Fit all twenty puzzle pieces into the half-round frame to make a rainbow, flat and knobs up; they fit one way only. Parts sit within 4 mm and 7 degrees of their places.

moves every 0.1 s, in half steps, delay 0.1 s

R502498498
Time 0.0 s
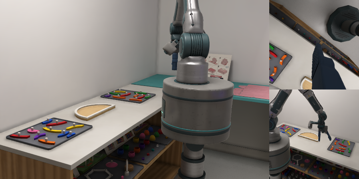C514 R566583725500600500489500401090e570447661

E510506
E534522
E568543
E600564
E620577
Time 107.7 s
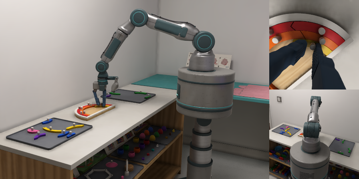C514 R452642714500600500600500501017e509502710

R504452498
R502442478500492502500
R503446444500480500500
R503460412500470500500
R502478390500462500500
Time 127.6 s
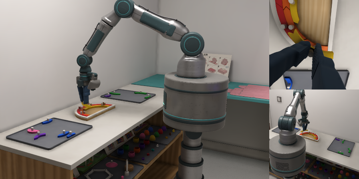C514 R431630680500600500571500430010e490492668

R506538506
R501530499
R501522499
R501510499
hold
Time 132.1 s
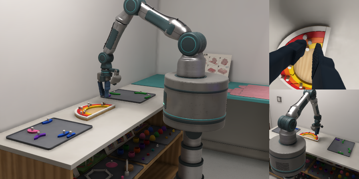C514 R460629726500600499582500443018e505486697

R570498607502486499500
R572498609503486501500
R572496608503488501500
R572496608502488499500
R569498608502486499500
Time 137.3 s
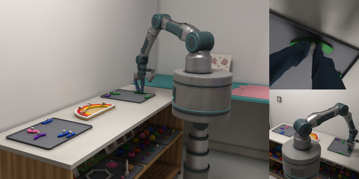C514 R515644821500600500594500465010e547506767

R503450497
R503458497
R502474499
R500486500
hold
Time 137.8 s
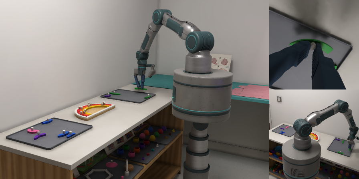C514 R515635821500600501594500466010e548500765

hold
hold
R499484492
R494470483498498501500
R479462461500496500500
R464466436500494500500
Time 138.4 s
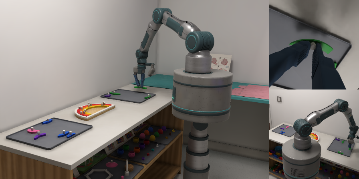C514 R514631818500600500594500466010e547495763

R450472414499492498500
R443482401499490498500
R438490394500490500500
R436494390498490501500
R437496387498490501500
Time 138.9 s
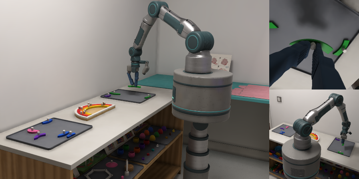C514 R500627794501600500596500474010e536486749

R435496387498490501500
R435496386500490502500
R434496388500488502500
R436496386498488500500
R435496388498490500500
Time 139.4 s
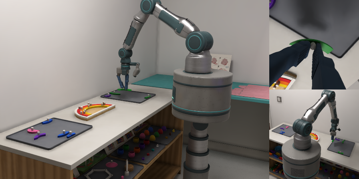C514 R480627762500600500599500484010e524483732

R436498389498490500500
R436498388498490500500
R434498387498490502500
R434496388500488502500
R436496389500488502500
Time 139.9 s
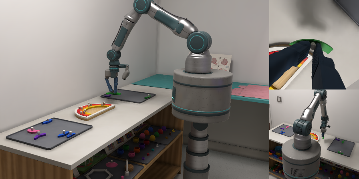C514 R463627733500600500600500494010e513484714

R439498391498490500500
R444504404498492500500
R454510421498492500500
R470518446
R484526470498498502500
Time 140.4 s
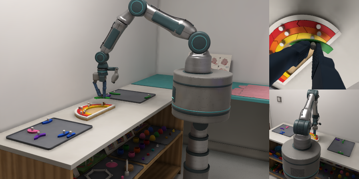C514 R450628711501600500600499501010e506489699

R494528488
R502522496
R502510500
hold
hold
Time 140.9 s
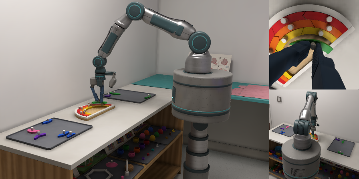C514 R449634708500600499600500502010e504493699

hold
R502498500
hold
R502498502
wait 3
R504502500502498500500
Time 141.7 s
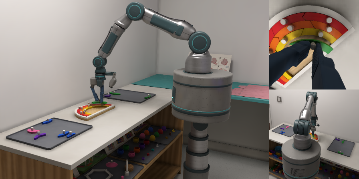C514 R449634709500600499600500502010e504493699

R506508500
R504512500
R502514500
R502514500
R502514500
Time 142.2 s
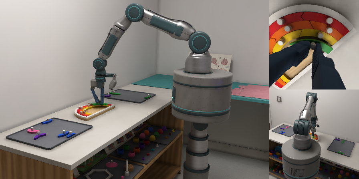C514 R449638709500600500600500502010e503496699

R502512500
R502510500
R502508500500504500500
R504506502500506500500
R504504502
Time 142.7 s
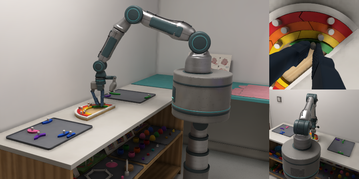C514 R449641709500600500600500500010e502498700

R504504502500502502500
R502504500
R502504500500502500500
R502502498
hold
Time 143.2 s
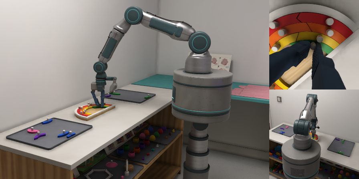C514 R449642709500600500600500499010e502499700

hold
R502500500500500500508
hold
hold
hold
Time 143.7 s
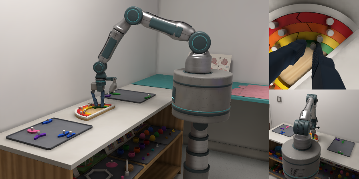C514 R449642709500600500600500499018e502499700

R502496500
R504490498
R504472500
R504452500
R506442522500504502500
R511446556500510500500
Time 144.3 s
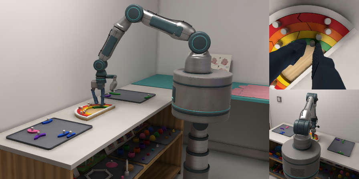C514 R450634711500600500600500498018e505493700

R514460590500516500500
R517478609500522500500
R519492619500524500500
R521498622500524500500
R521498624500524500500
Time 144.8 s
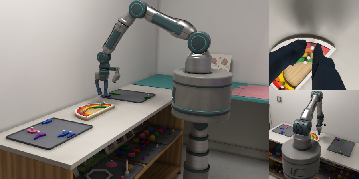C514 R454629739500600500598500479018e511491717

R520498622502522500500
R520496623502522499500
R520498621502524499500
R519498622502524499500
R521498621502524499500
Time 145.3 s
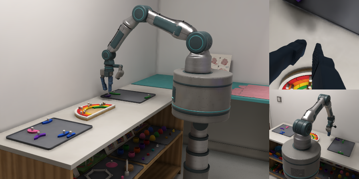C514 R459629772500600499591499459018e516499735

R520496621503524501500
R520498618501524502500
R517502612501522502500
R516506605503520501500
R510514583503518501500
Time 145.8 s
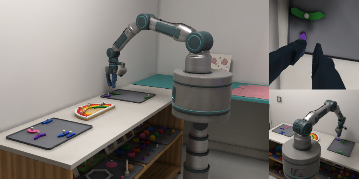C514 R463630803500600499581500441018e522513750

R502526550503514500500
R495530519
R493524501
R494514492
hold
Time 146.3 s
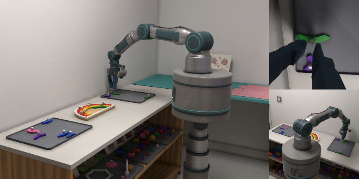C514 R462637810500600500577500436018e523525753

R502498496500500500500
hold
hold
R512498508
R520500517
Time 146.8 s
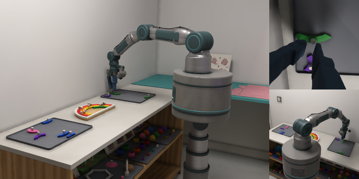C514 R462637810500600500577500436018e523525753

R521510516
R512520508
R506526500
R504526499
R503520497
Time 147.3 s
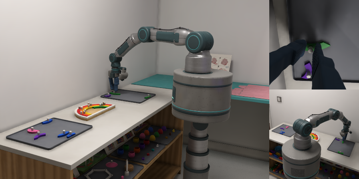C514 R466642813500600500577500436018e524531755

R503512497
hold
R503500497
R503500497500500500491
hold
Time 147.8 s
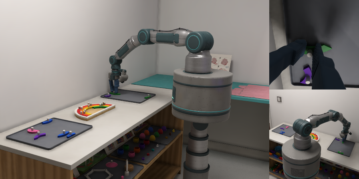C514 R466645813500600500577500436017e524532755

hold
hold
R502498496500500500497
R502488496
R503474497
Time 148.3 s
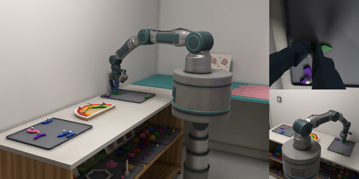C514 R466644813501600499577499436010e524532755

R502458499
R502452499
R500458497
R503470497
R503484497
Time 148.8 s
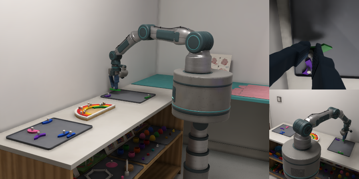C514 R465635813500600500577500436010e524524755

hold
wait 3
R502496496
R503494495
hold
hold
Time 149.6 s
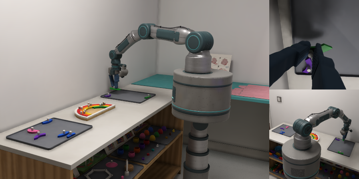C514 R466635813500600500577500436010e524523754

hold
R499484490500502500500
R496470480501506502500
R490462454501516502500
R483466425500524500500
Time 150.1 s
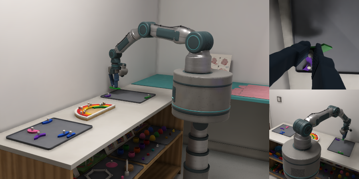C514 R465631810500600500574500433010e524516752

R475474400499532499500
R470482387499538499500
R469490379500542500500
R468494375500544500500
R467496371500544500500
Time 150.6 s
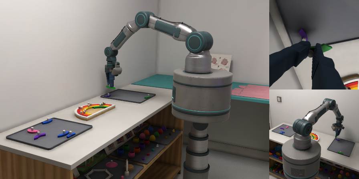C514 R456627780500600500545501411010e517501738

R467496371498544499500
R468496372498544499500
R467496372498546499500
R466496371500544500500
R466498372500544500500
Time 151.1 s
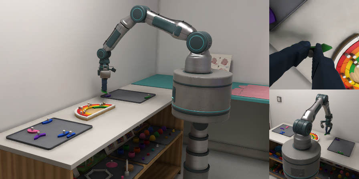C514 R448627749500600500510500401010e510495719

R468498374500544500500
R468496373498544500500
R467496373498544502500
R467498374500544502500
R469500382500542500500
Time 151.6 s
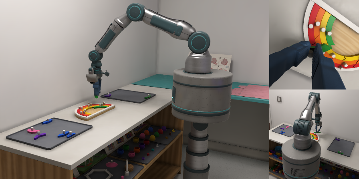C514 R439627716500600500470500405010e504495700

R471506396498538501500
R480518421498528501500
R488528447498518501500
R497536474498510501500
R499538491
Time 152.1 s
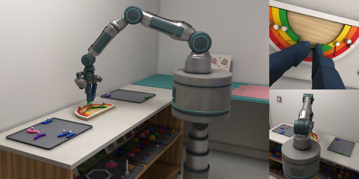C514 R433631694500600500446500416010e500501689

R503534501
R501524502
R501510502
hold
hold
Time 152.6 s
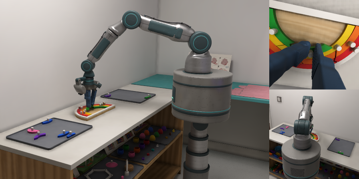C514 R433638694500600500446500416010e499505690

hold
hold
R503498501
R502498503
hold
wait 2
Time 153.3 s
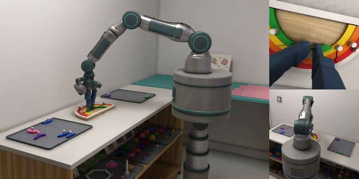C514 R433638694500600500446500416010e499505690

R499498503
R499502506
R500506504500502500500
R503508501
R501506502500504500500
R501506504501506502500
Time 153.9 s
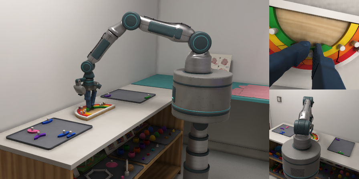C514 R432640695500600500445500417010e498507690

R501504504501506502500
R501504502
R501504502
R501504502
R503502500
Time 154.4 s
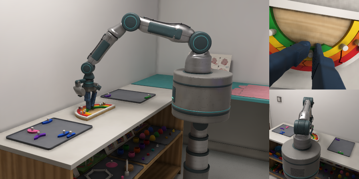C514 R432642696500600500442500418010e498509691

hold
hold
R503500500502500499508
hold
hold
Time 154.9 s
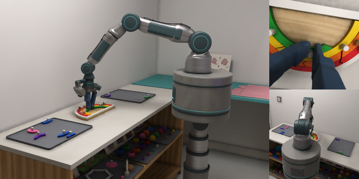C514 R432642696500600500442500418018e498509691

R502500499500500500500
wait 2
R503496500
R502488499
R502472499
R504450499
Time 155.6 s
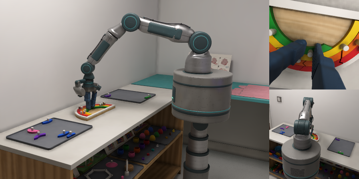C514 R432641696500600500442500418018e498507691

R519440516
R543446543
R567462567
R583480583
R590492589
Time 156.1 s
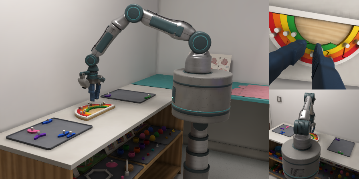C514 R442629706499600500442500418018e505492698

R591496590
R591496590
R591498590
R591498590
R591498590
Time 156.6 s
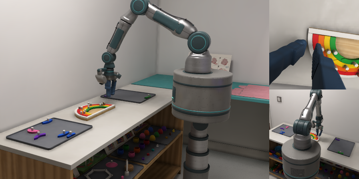C514 R465629730499600500442499418018e514483715

R591496590
R591498590
R591498590
R590498588502502499500
R590496589
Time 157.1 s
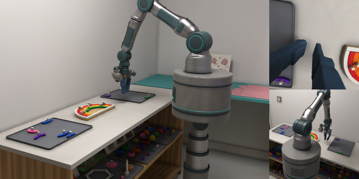C514 R489629754499600500442499418018e526480732

R591498590
R589498589
R588500587
R584502582
R581506578
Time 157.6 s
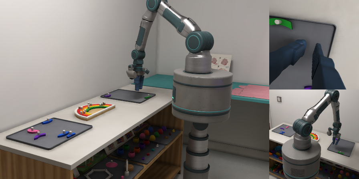C514 R512630778499600500442500419018e541480748

R566512564
R547524545
R528528525
R511526509
R504516502500500500500
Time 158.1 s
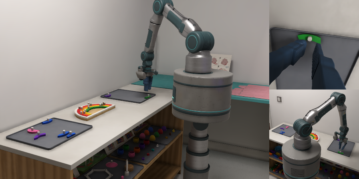C514 R525636791500600500442500419018e547485757

hold
hold
hold
R500498497
hold
hold
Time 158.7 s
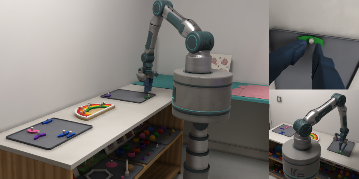C514 R525637791500600500442500419018e547486758

R499498496
hold
hold
hold
R504508502
R506520505
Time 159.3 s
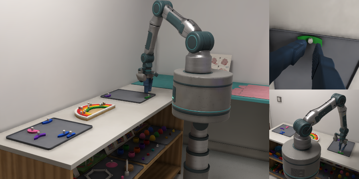C514 R525638791500600500442500419018e547487758

R508528504
R504528499
R502522496
R500514497
hold
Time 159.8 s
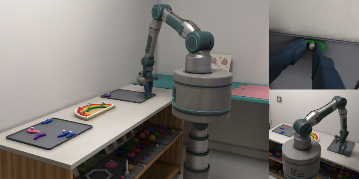C514 R526645791500600500442500419018e546493761

R502500499
R502498499500500500491
hold
hold
hold
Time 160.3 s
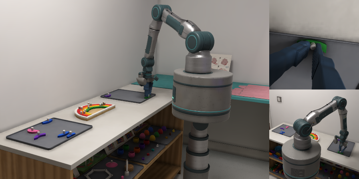C514 R526645792500600499442500419011e546493761

hold
R503486498502500499497
R503474498
R500460497
R500452497
R500460497
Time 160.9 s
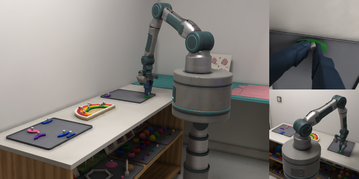C514 R526639792500600500442500419010e547487758

R502472499
hold
R502494499
hold
hold
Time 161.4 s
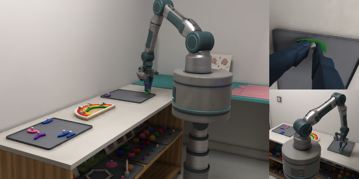C514 R526635792501600500442500419010e548485757

R498484494500502500500
R492472486501506502500
R475464466501516502500
R459466446500528500500
R442474428500536500500
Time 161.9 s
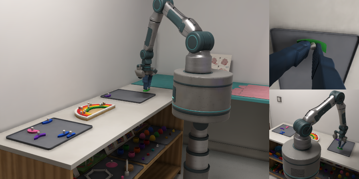C514 R519628783500600500430500429010e545479751

R432482416500542500500
R426490407500546500500
R423494404500550500500
R424498402499550502500
R424498401499550502500
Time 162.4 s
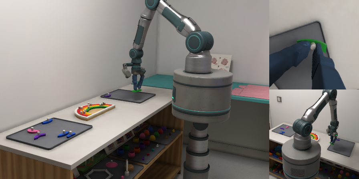C514 R499627759500600501407501464010e532476736

R423498401499550502500
R421498402499550502500
R420498401498550501500
R421498402498552502500
R422498402500552500500
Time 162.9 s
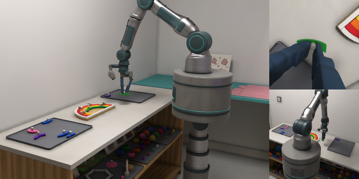C514 R480627736500600500400500505010e519478718

R421496402500550500500
R421496402500550502500
R421498402499550502500
R422498402499550503500
R422498403501550502500
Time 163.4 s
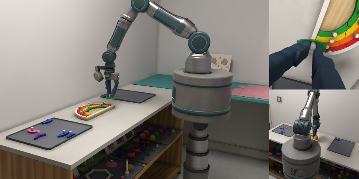C514 R459627710501600500413500549010e510483700

R421498404500550500500
R423498405498548501500
R430502412500544503500
R441510426500540503500
R458520448499528502500
